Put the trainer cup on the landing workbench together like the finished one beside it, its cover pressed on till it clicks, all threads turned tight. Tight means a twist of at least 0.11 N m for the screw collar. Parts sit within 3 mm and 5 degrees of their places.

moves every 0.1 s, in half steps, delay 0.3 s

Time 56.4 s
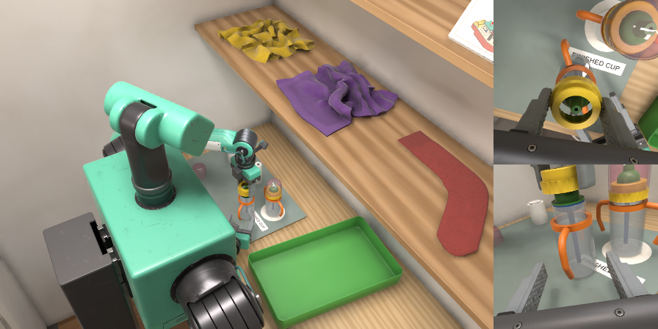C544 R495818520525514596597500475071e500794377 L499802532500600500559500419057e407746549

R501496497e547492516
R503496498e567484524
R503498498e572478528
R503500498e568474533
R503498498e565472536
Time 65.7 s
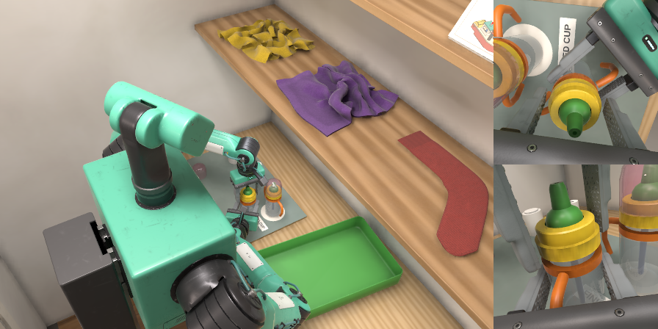C544 R500817538521515597598502479056e525778404 L500810532500600499414500450068e411739554

L501498497502392499500
L499498498502392499500
L499498498500390500500
L501498497500392500500
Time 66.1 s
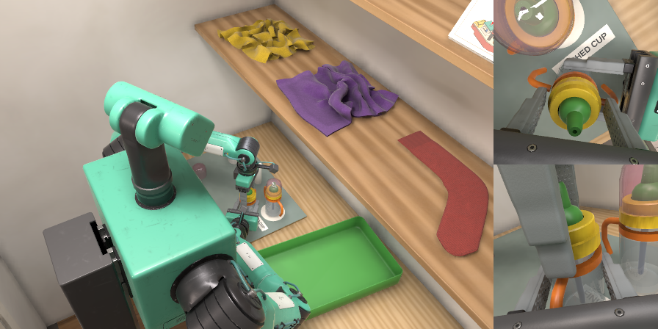C544 R500817538521515597598502479056e525778404 L500810532500600500476500403068e410743551

L499498498501392502500
L498498497501392502500
L499498498500392500500
L501498497500390500500e497540471
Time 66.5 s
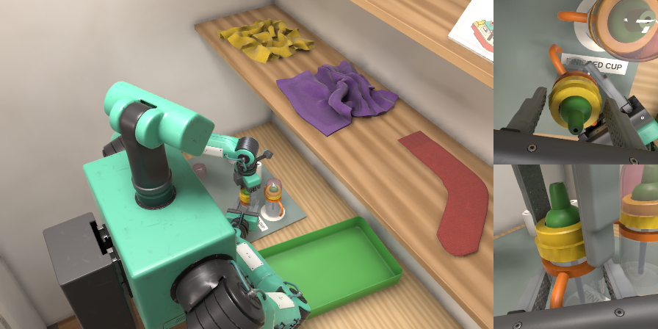C544 R499817538521515597598502479056e525778404 L500810532501600500553499415068e408748548

L499498498500392500500
L498500497500392500500
L499498498501392502500
L501498497501390502500
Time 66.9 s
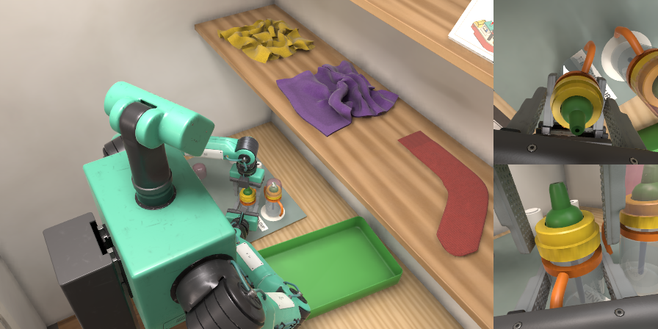C544 R499817538521515597598502479056e525778404 L500810532501600500598499479068e407755543

L501498497501398502500
L498500497500436500500
hold
L499498498
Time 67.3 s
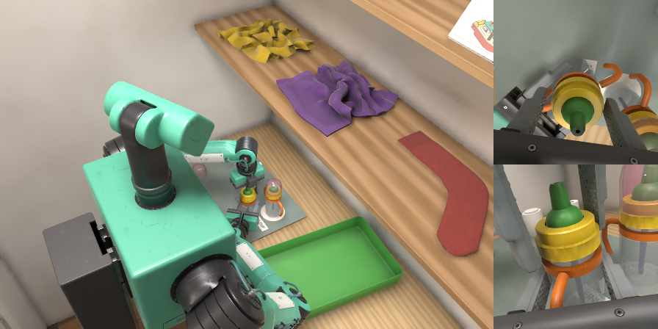C544 R499817538521515597598502479056e525778404 L500810532501600500583500556068e407763536

hold
L501498497501500502486
hold
L499498498500500500500
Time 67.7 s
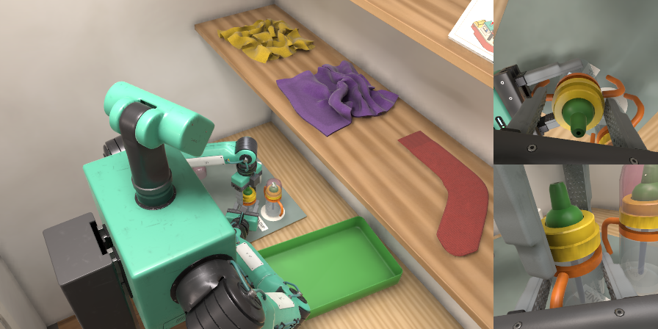C544 R499817538521515597598502479056e525778404 L500810532501600500564500577068e407767533

hold
hold
hold
L499498496500546500500
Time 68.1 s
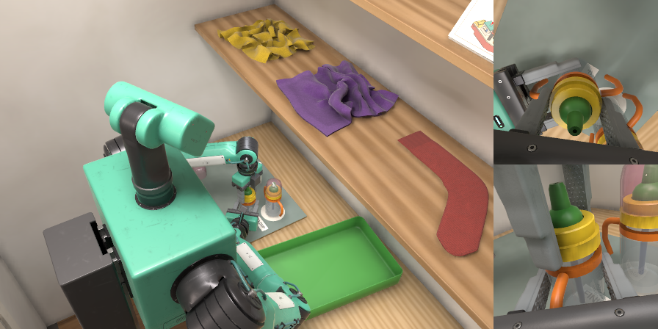C544 R499817538521515597598502479056e525778404 L500810532500600500564500577057e408767533

L499498496500590500500
L498498497500608500500
L498498497500610500500
L499498496500610500500
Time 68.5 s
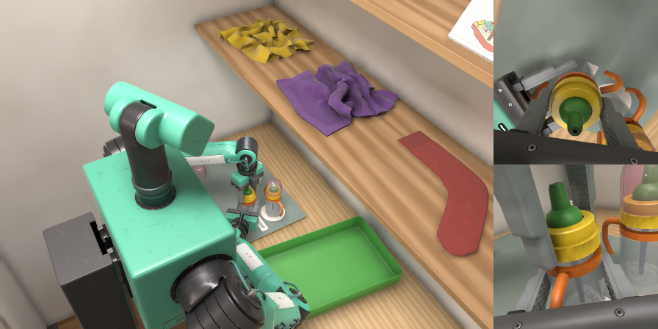C544 R499817538521514597598502479056e525778404 L500810532500600500579499562057e407765534

L499498496500608500500
L499498496499608498500
L499498496499608498500
L499498496500608500500
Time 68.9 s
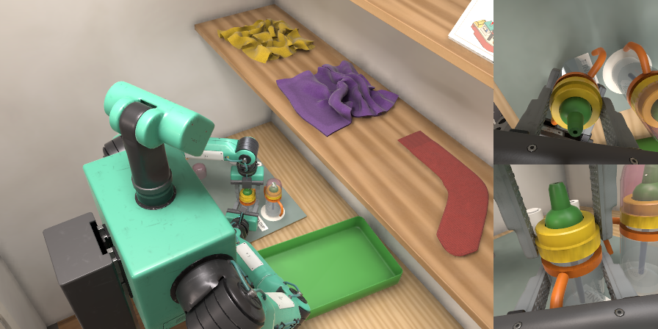C544 R499817538521515597598502479056e525778404 L500810532500600500599500486057e407756542

L499498496500610500500
L499498496497608499500
L499498496497608499500
L499498496499610498500
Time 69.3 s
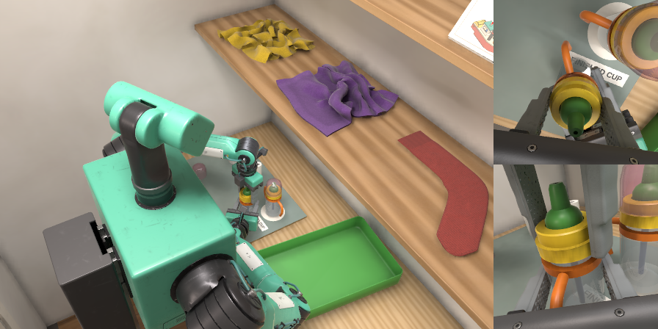C544 R499817538521515597598502479056e525778404 L500810532500600501559501419057e409749548

L499498496499608498500
L499498496498608501500
L499498496498608501500
L499498496498608501500
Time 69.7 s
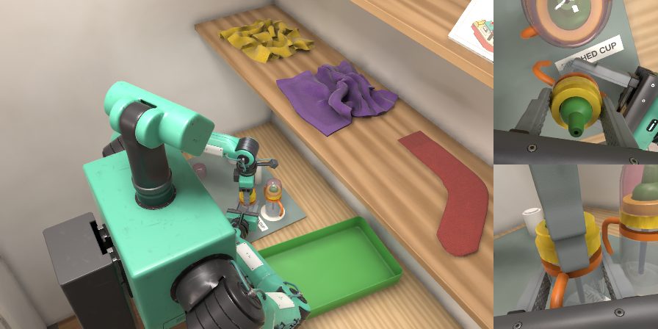C544 R499817538521515597598502479056e525778404 L500811532501600501482501402057e409743551

L499498496498610501500
L499498496498610501500
L499498496498608501500
L499498496500608500500
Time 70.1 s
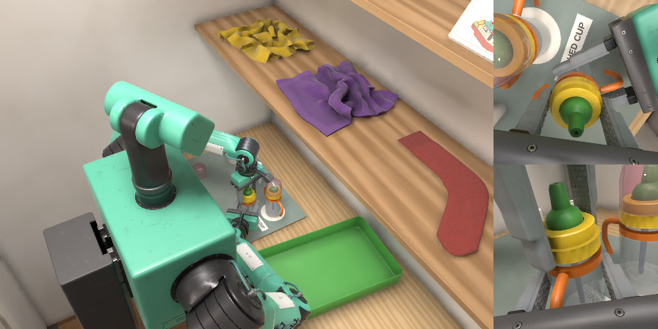C544 R499817538521515597598502479056e525778404 L500811532500600501417501444057e411739554

L499498496500608500500
L499498496498608501500
L499498496498608501500
L499498496500608500500
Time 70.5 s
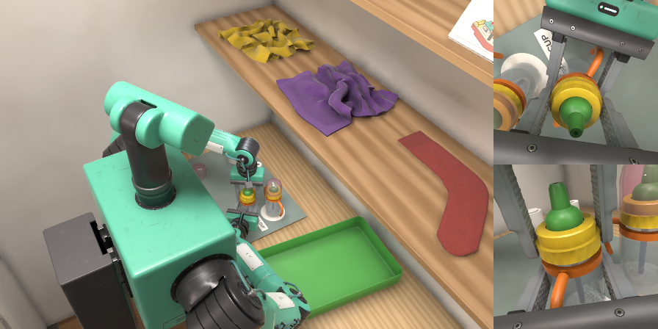C544 R499817538521514597598502479056e525778404 L500811532501600501402501521057e412736555

L499498496500610500500
L499498496500610500500
L499498496500602500500
L499498496500568500500
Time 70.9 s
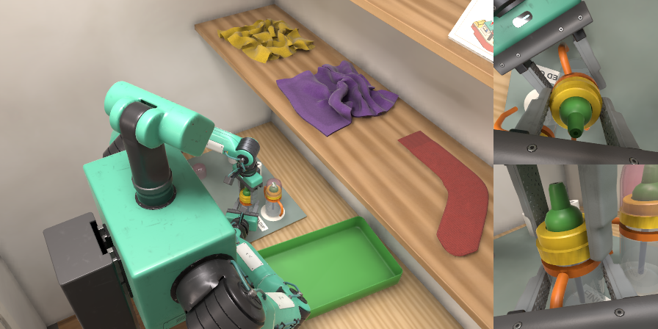C544 R499817538521515597598502479056e525778404 L500811532500600500447500585057e413733557

hold
L502496496
hold
R499502498500496500514 L502496496499502498515
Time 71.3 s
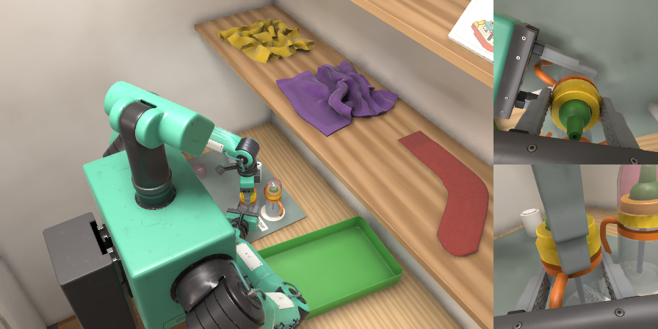C544 R500817538522515596597502477056e524778404 L500811532500600500502500600058e414731558

hold
L501498497500502500500
L501498497
R498496494 L501492497
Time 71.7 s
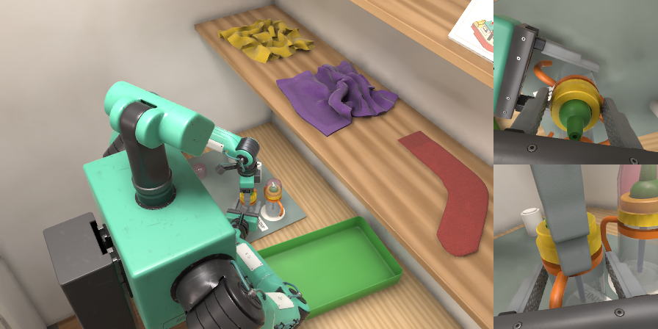C544 R500817538521515597598502478070e524778404 L500811532501600500502500600072e414731558

R493494476 L499470498
R489490455 L497444499500494500500
R485488438 L488424508499474503500
R483484432499500498500 L477420516499448506500
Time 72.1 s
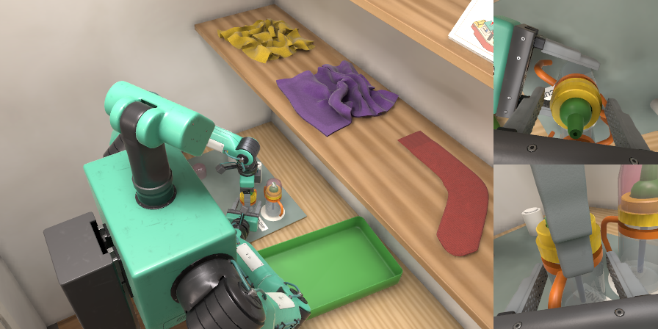C544 R500817537521515597598502479070e525778404 L500810532500600500503500600072e414731558

R483472432494500499500 L469438526498424508500
R485458438493500500500 L461466531497408509500
R488458450493500500500 L459486535494400509500
R491466465494500499500 L460498534494398509500
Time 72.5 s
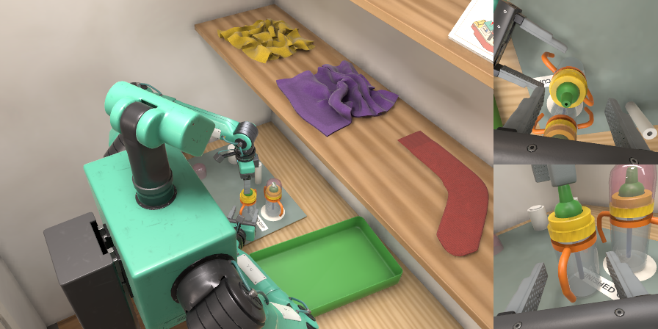C544 R497814524521516597598501479070e529781394 L497795535498600499476500597072e410724559

R495480482 L462504533493396507500
L464510532491396504500
R499498496500500500500 L465514534489400502500
L465516534491400501500
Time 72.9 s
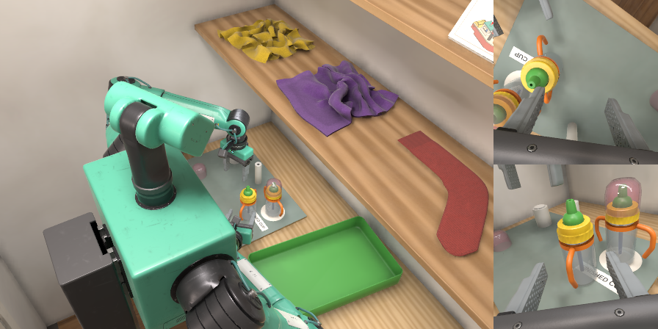C544 R494807515521521596598500479070e535781386 L489793543495599491417500555072e402718559

L465518534492398498500
R499498498 L466518535491398497500
L467518537491400494500
L468518538493400493500
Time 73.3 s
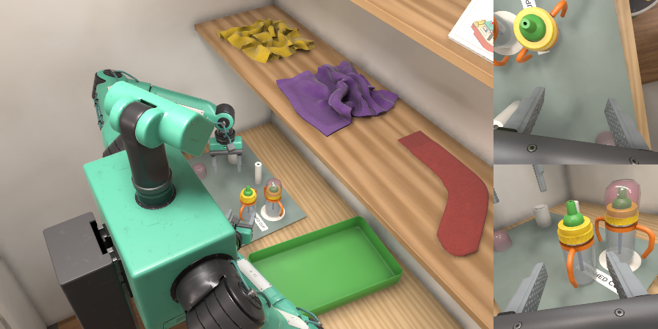C544 R495806515521521596598500479070e535781385 L481796550503598483402500483072e393711557

L466518540493396493500
R501498497 L466518540494398492500
L466518542498400489500
L466518542500402490500
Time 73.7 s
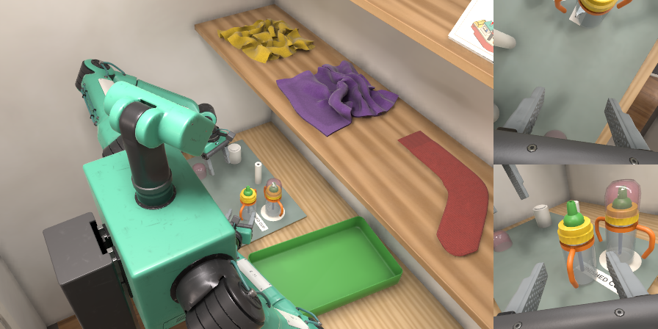C544 R494806515521521596598500479070e535781386 L474801559520597485441500420072e385700554

L468518538500410490500
L469516536502416492500
L469516536503420493500
L469516533504422492500
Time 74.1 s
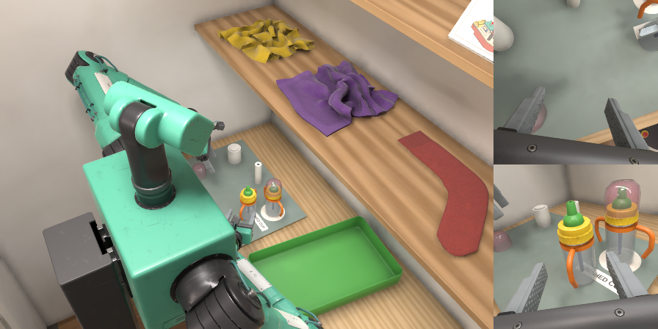C544 R495806515521521596598500479070e535781385 L467805568532595503509500400072e381692552

L469516533506422494500
L466520535507418496500
L459528540508410494500
L460532534508416494500
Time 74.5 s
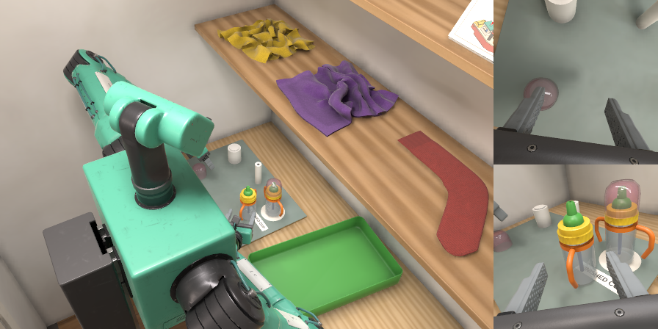C544 R495806515521521596598500479070e535781385 L460809576529593523563500422072e380691552

L471532525508436497500
L482522512504462499500
hold
hold
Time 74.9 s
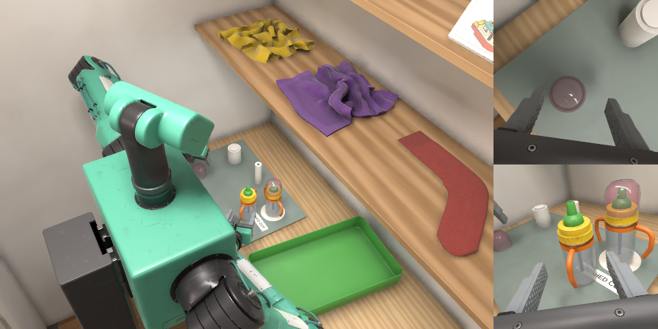C544 R495806515521521596598500479070e535781386 L453816584513590541596499471072e382697553

hold
hold
L501516502
L502534503
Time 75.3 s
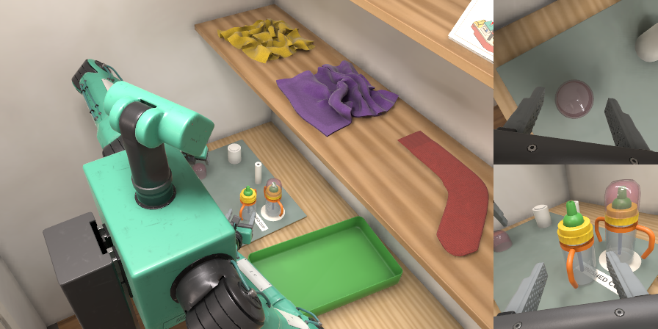C544 R495806515521521596598500479070e535781386 L451818585508590543598500481072e383700554

L502546503
L501550502
L499542498
L501528497
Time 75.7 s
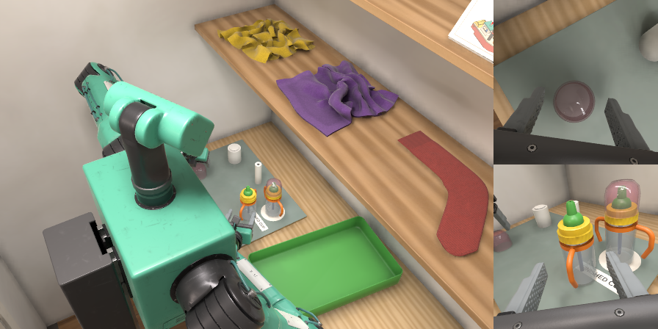C544 R495806515521521596598500479070e535781385 L452823586508590543598500481072e384703554

L501512497
hold
L498498497
L498498497500500500478
